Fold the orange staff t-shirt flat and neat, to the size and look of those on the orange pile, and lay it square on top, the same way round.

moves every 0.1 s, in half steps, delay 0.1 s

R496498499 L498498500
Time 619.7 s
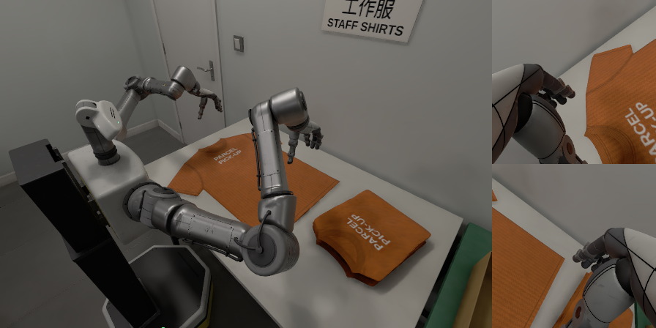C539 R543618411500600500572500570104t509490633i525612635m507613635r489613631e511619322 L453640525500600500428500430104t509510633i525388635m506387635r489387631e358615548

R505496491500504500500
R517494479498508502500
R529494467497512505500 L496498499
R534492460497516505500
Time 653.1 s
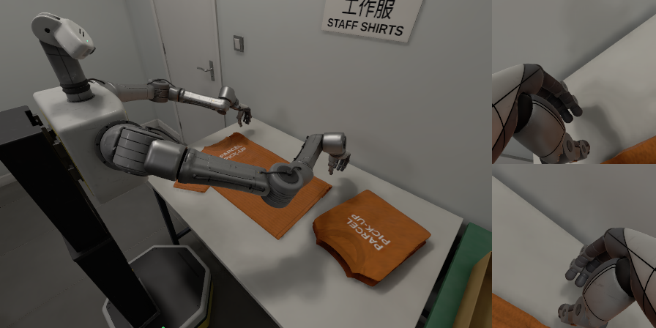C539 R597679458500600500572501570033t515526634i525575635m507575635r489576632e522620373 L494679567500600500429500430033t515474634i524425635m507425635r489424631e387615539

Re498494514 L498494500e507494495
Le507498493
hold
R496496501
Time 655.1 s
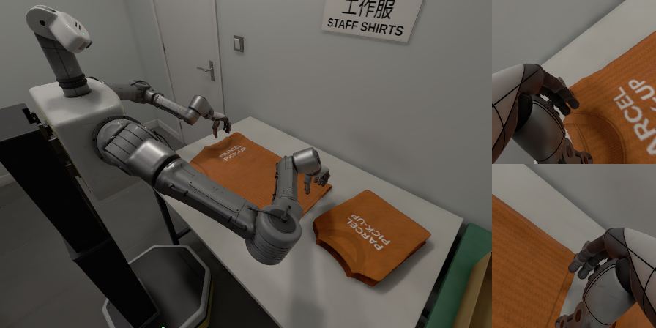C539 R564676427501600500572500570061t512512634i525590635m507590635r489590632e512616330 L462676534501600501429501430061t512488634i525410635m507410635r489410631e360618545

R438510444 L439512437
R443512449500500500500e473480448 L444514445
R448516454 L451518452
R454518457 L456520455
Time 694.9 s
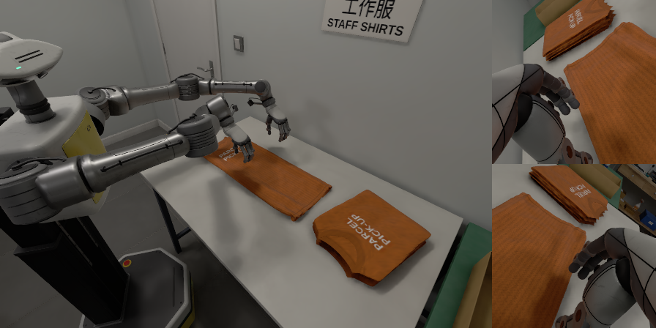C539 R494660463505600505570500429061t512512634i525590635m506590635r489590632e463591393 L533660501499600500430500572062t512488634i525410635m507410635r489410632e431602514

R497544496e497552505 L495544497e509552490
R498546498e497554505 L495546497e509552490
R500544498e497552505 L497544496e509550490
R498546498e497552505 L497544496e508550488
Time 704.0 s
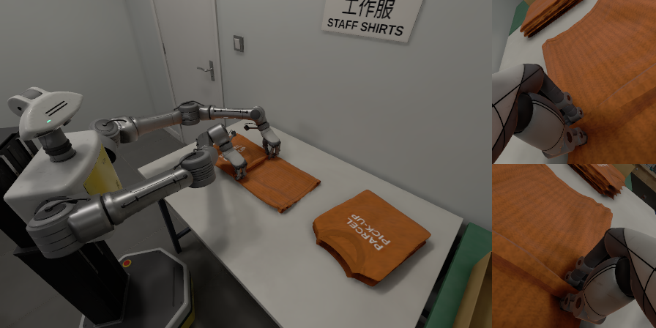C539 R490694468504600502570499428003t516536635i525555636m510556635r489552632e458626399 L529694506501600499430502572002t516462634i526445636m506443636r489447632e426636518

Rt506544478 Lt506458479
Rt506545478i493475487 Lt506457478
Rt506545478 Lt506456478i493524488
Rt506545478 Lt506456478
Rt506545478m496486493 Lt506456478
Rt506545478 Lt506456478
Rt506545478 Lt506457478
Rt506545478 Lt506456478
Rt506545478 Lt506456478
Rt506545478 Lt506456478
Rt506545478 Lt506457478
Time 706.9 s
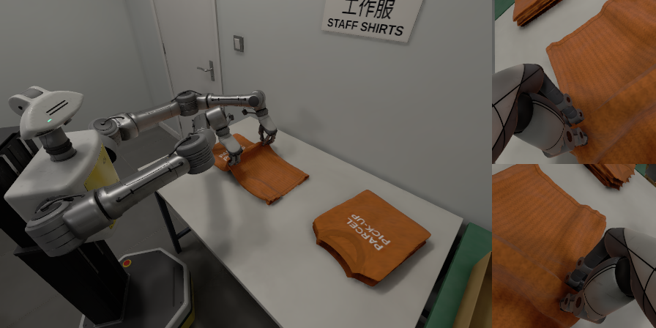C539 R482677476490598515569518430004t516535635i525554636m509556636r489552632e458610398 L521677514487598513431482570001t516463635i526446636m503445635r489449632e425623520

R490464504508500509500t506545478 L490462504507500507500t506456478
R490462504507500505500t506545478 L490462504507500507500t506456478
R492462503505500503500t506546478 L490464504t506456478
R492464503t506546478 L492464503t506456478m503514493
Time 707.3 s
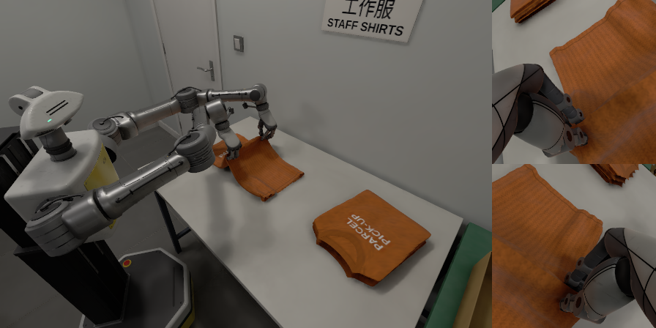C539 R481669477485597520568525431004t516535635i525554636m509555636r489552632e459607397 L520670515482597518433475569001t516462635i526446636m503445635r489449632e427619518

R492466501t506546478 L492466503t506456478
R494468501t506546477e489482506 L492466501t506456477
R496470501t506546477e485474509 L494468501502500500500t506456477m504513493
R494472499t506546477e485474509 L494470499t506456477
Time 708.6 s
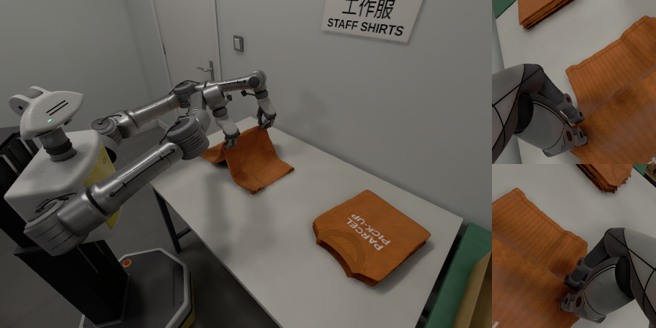C539 R479656479484597521568526431004t516535635i525554636m509555636r489552632e454596398 L518656517482596519433474569000t516462635i526446636m502446635r489450631e426612518

Rt506546477 Lt506456477
Rt506546477 Lt506456477
R499496496t506546477 L495494497t506456477e507494493
R499488496t506546477e499496504 L495488497t506456477e507486493
R497476496t506546477e499484504 L497476496t506456477e509478490
R497466496t506546477e499472504 L497464496t506456477e510470490
R497456496t506546477e497464505 L497454496t506456477e509462490
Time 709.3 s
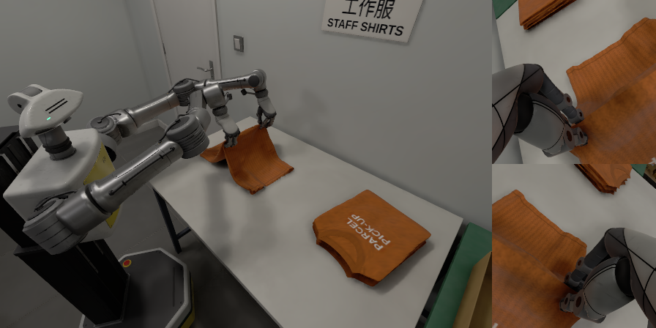C539 R479653479484597521568526431004t516535635i525554636m509555636r489552632e454594398 L518654517482596519433473569000t516462635i526446636m502446635r489450631e426609518

R497446496t506546477e497458505 L497446496t506456477e510456490
R497438496t506546477e495454505 L497438496t506456477e510452488
R497444496t506546477e497458505 L497444496t506456477e510454488
R497452496t506546477e497462507 L495450497t506456477e509458490
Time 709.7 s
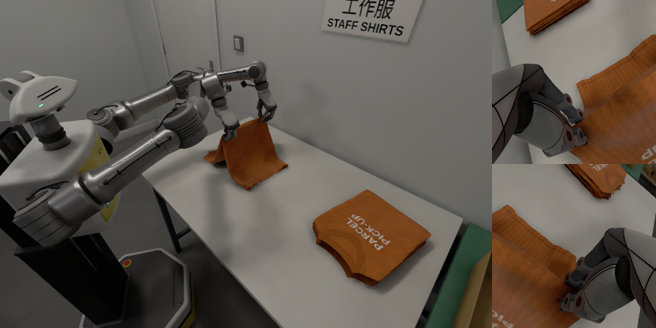C539 R479643479484597521568526431004t516535635i525554636m509555636r489552632e454584398 L518644517482596519433474569000t516462635i526446636m502446635r489450631e426599518

R498458498t506546477e497464507 L495458497t506456477e509462492
R498458498t506546477e497464507 L498456498t506456477e509462490
R497454496t506546477e499462504 L498454498t506456477e510460490
R497452494t506546477e499460504 L497452496t506456477e510456490
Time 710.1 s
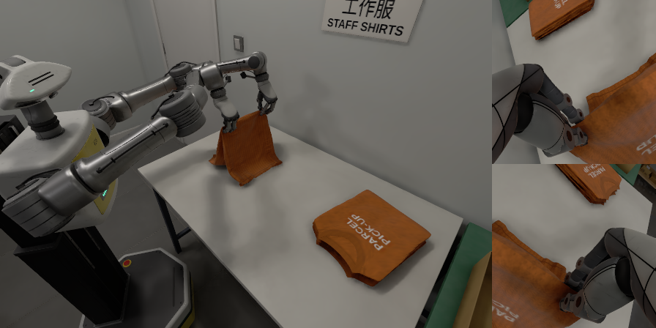C539 R479634479484597521568526431004t516535635i525554636m509555636r489552632e454575398 L518634517482596519433473569000t516462635i526446636m502446635r489450631e426590518

R497452494t506546477e499460504 L495452495t506456477e509456490
R497452496t506546477e497462507 L495452497t506456477e509458490
R498454498t506546477e497464507 L495452497t506456477e510460490
R498454498t506546477e497462507 L497454496t506456477e510460490
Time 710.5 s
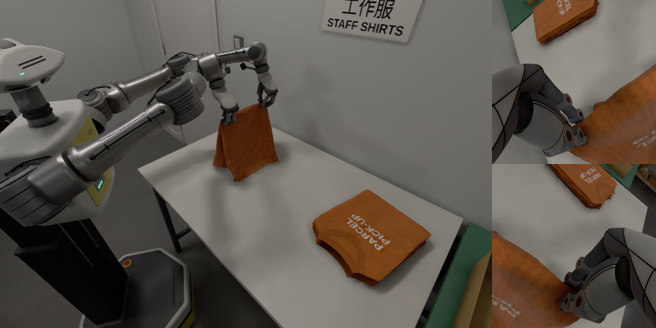C539 R479625479484597521568526431004t516535635i525554636m509555636r489552632e454565398 L518625517482596519433474569000t516462635i526446636m502446635r489450631e426581518

R497454496t506546477e499462506 L497454496t506456477e510458490
R499452494t506546477e499460504 L497450496t506456477e510456490
R497452494t506546477e497460505 L497450496t506456477e510456490
R497454496t506546477e497462507 L497452496t506456477e510460490
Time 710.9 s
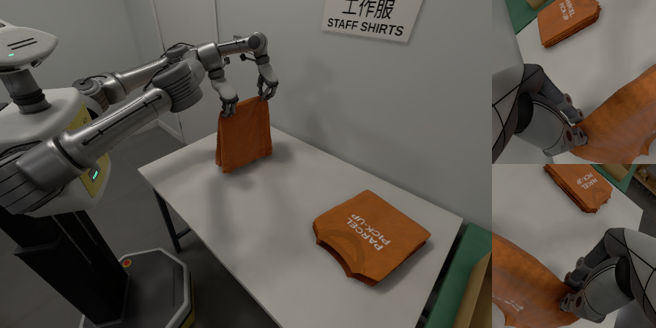C539 R479615479484597521568526431004t516535635i525554636m509555636r489552632e454556398 L518616518482596519433474569000t516462635i526446636m502446635r489450631e426572518

R497456496t506546477e497464507 L495456497t506456477e509460490
R497464496t506546477e499468506 L495464497t506456477e509464492
R497474496t506546477e499478506 L497474496t506456477e509474492
Rt506546477e499492506 Lt506456477
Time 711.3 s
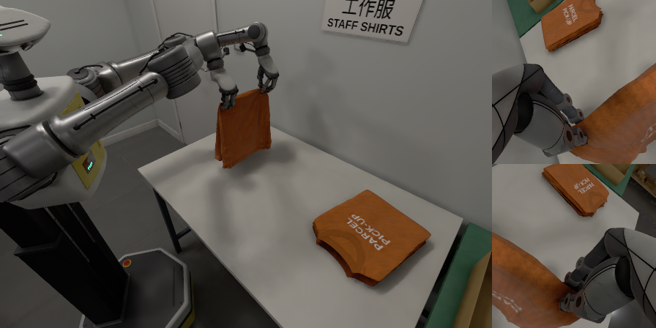C539 R479607479484597521568526431004t516535635i525554636m509555636r489552632e454547398 L518607518482596519433474569000t516462635i526446636m502446635r489450631e426563518

Rt506546477 Lt506456477
Rt506546477 Lt506456477
Rt506546477 L495494497t506456477
R497494496t506546477 Lt506456477
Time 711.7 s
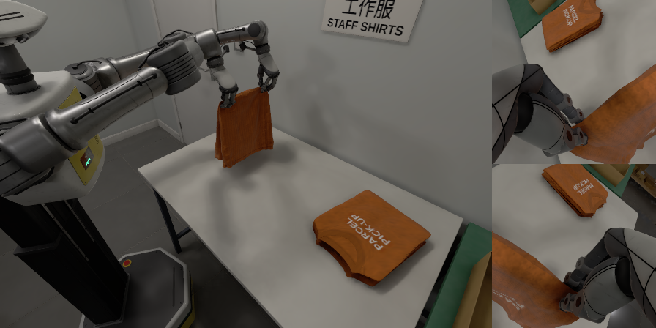C539 R479606479484597521568526431004t516535635i525554636m509555636r489552632e455546398 L518606518482596519433473569000t516462635i526446636m502446635r489450631e426561518

Rt506546477 Lt506456477
Rt506546477 Lt506456477
Rt506546477 Lt506456477
Rt506546477 Lt506456477
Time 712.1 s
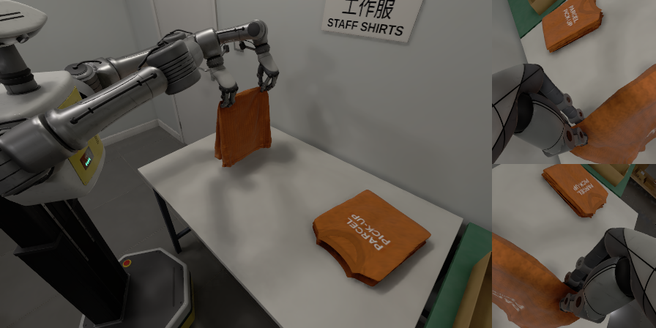C539 R479606479484597521568526431004t516535635i525554636m509555636r489552632e455546398 L518606518482596519433474569000t516462635i526446636m502446635r489450631e426561518

Rt506546477 Lt506456477
Rt506546477 Lt506456477
Rt506546477 Lt506456477
Rt506546477 Lt506456477
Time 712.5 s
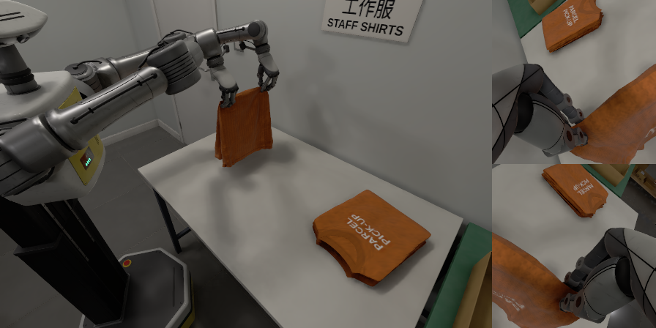C539 R479606479484597521568526431004t516535635i525554636m509555636r489552632e455546398 L518606518482596519433474569000t516462635i526446636m502446635r489450631e426561518

Rt506546477 Lt506456477
Rt506546477 Lt506456477
Rt506546477 Lt506456477
Rt506546477 Lt506456477
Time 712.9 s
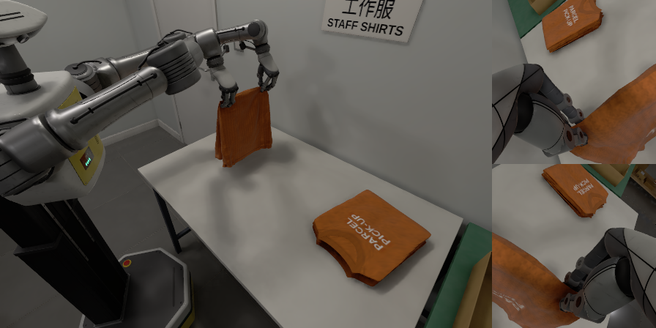C539 R479606479484597521568526431004t516535635i525554636m509555636r489552632e455546398 L518606518482596519433474569000t516462635i526446636m502446635r489450631e426561518

Rt506546477 Lt506456477
Rt506546477 Lt506456477
Rt506546477 Lt506456477
Rt506546477 Lt506456477
Rt506546477 Lt506456477
Rt506546477 Lt506456477
Rt506546477 Lt506456477
R498498490500498500500t506546477 L495496493500498500500t506456477
R497498484500496500500t506546477 L494496489t506456477
R498496478500494500500t506546477 L491498485500496500500t506456477
R500496476502494500500t506546477 L491498483500494500500t506456477
R499498472500494502500t506546477 L489496482500492500500t506456477
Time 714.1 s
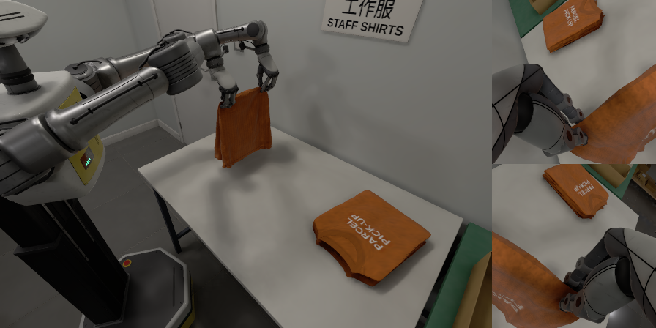C539 R479606477484597520569526433004t516535635i525554636m509555636r489552632e456545395 L517606516481596519432474568000t516462635i526446636m502446635r489450631e425561519

R501498469500492502500t506546477 L488496480500492500500t506456477
R500498465500490502500t506546477 L486496476500492500500t506456477
R501496461500490500500t506546477 L485498474500490502500t506456477
R501496457500490500500t506546477 L483496472500488502500t506456477
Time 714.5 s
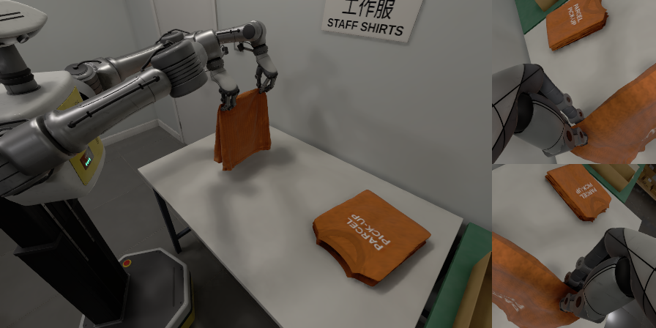C539 R480606472482596520573527437004t516535635i525554636m509555636r489552632e461544389 L516606513480596518428474564000t516462635i526446636m502446635r489450631e422561522

R500496453500488500500t506546477 L482496469500488500500t506456477
R502498451500486502500t506546477 L482496467500488500500t506456477
R501498449500486502500t506546477e521494454 L482496465500486500500t506456477
R503498449498486502500t506546477 L479496463500484500500t506456477
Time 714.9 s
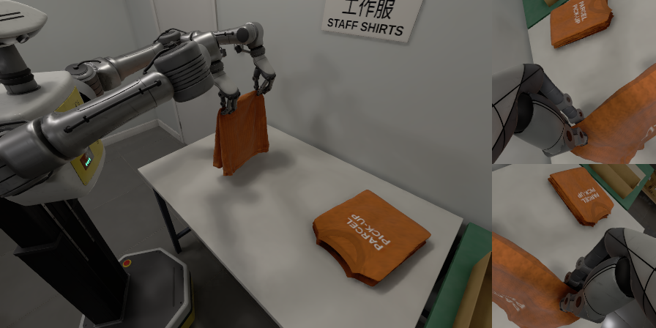C539 R480605463480596518578526443003t516535635i525554636m509555636r489552632e466543379 L513606507478596516423473558000t516462635i526446636m502446635r489450631e419560525

R503496445498484502500t506546477 L479496461500484500500t506456477
R504496442500484502500t506546477 L477496459500484502500t506456477
R504496440500482502500t506546477 L476496457500484502500t506456477
R506498440500482500500t506546477 L476496455500484500500t506456477e494490503
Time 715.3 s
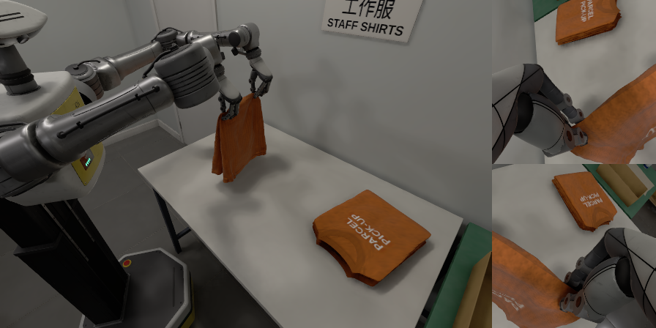C539 R481605452478596516583527452003t516535635i525554636m509555636r489552632e470541367 L509606500476596514417472548000t516462635i526446636m502446635r489450631e416560527

R506498440500482500500t506546477 L474496456500482500500t506456477
R506498438498482502500t506546477 L474496454500482500500t506456477
R506496438498482502500t506546477 L473498450498482502500t506456477
R506498438500480502500t506546477 L473498450498482502500t506456477
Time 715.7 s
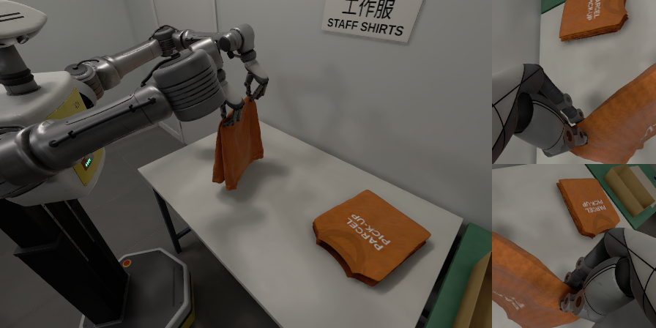C539 R483605440475596512588528462003t516535635i525554636m509555636r489552632e473541354 L504606491474596511412472538000t516462635i526446636m502446635r489450631e413557529

R506498438500480502500t506546477e505500436 L473496450500482502500t506456477
R506498438498480502500t506546477 L473496450500480500500t506456477
R508496440498482500500t506546477 L471496448500480500500t506456477
R508498440500482500500t506546477 L471498450500482502500t506456477
